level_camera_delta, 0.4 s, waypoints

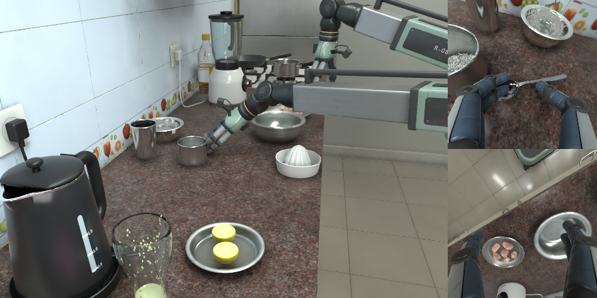R 321 307 1225, -3 100 3, -66 0 -75, 126, tips 0 -75 146, 12 74 147, -12 74 147. L -50 439 1097, -71 66 27, 21 -17 96, 45, tips 0 32 146, 12 -31 147, -12 -30 147. Camera 1382, -1 40 92, 100 2 0

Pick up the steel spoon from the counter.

R500500500 L502502498501500499501t500500499i500500500m500500500
